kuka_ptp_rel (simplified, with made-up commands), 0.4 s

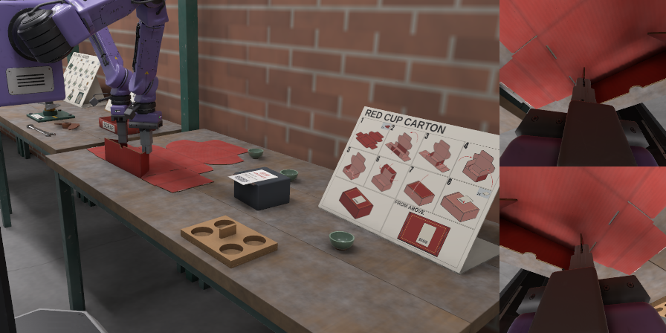R joints 120 4 32 111 -58 -37 46, 397 -77 79, 0 0 -100, 66 -75 0, 2. L joints 117 11 35 113 -65 -42 53, 394 84 79, 0 0 -100, -63 -77 0, 2. Torso joints 808. Base. Camera -325 -1426 509, 62 72 -31, 76 -65 2

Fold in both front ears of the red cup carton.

R: PTP_REL {A1 5.80, A2 -0.17, A3 -5.77, A4 2.79, A5 8.71, A6 4.67, A7 17.97}
R: GRIP(30.2)
L: PTP_REL {A1 6.57, A2 -0.14, A3 -6.04, A4 3.08, A5 5.93, A6 5.47, A7 20.67}
L: GRIP(36.1)
SET_torso({t1 1.4})
